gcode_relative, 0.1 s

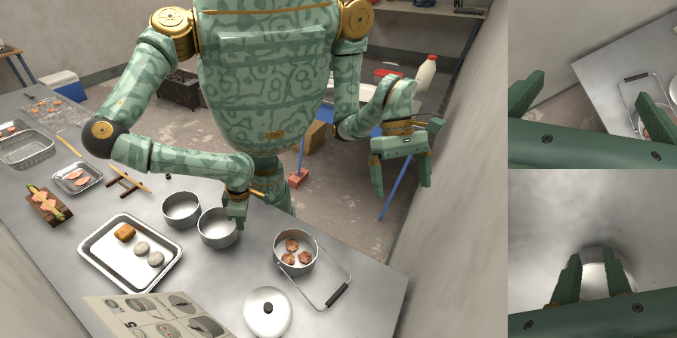R 310 -147 78, -1 0 -100, 95 -33 -1, 26. L 450 214 269, 57 1 -82, 0 -100 -1, 110. Base. Camera 786 -204 699, -74 16 -66, 23 97 -2

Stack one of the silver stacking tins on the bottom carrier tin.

T1 G91 G1 X0.5 Y-2.2 Z6.9
